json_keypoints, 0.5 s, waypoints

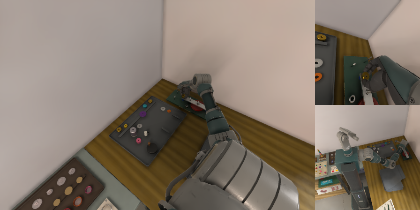R 435 -639 55, 1 0 -100, 88 -48 1, 18, tips 12 31 124, 25 64 125, 6 64 125, -10 40 61, -21 40 54. Base. Head -46 48. Camera 107 -63 682, 47 -48 -75, -72 -70 0
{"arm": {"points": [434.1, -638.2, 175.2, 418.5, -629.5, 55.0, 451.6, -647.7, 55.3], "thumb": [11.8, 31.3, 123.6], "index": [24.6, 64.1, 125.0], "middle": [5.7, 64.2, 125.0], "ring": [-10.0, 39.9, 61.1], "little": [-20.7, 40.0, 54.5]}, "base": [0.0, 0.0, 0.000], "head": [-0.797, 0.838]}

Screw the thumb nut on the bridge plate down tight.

{"arm": {"points": [434.7, -638.4, 175.6, 432.2, -628.7, 55.6, 439.6, -649.2, 55.7], "thumb": [21.2, 53.1, 115.7], "index": [21.6, 52.0, 122.0], "middle": [5.4, 52.9, 120.5], "ring": [-9.9, 41.5, 56.6], "little": [-21.3, 41.0, 51.7]}}
